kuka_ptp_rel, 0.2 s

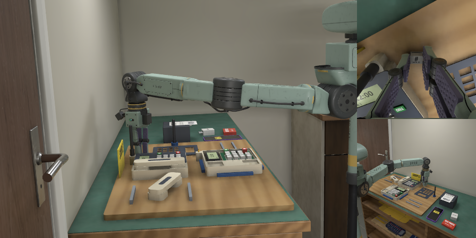R joints -18 98 90 60 83 94 -17, 863 -141 44, 0 0 -100, -44 -90 0, 19. Torso joints 595. Base. Camera 745 1412 436, -1 -98 -18, -100 2 -5

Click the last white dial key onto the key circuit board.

PTP_REL {A1 0.06, A2 0.30, A3 -0.14, A4 -0.12, A5 -0.17, A6 0.32, A7 0.06}
GRIP(15.8)
